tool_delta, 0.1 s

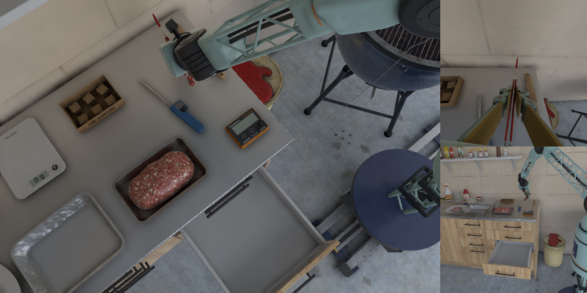R -147 981 603, -30 79 54, 88 1 48, 11. Camera 2019, 0 96 28, 100 0 0

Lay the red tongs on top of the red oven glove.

R500500501499500500495
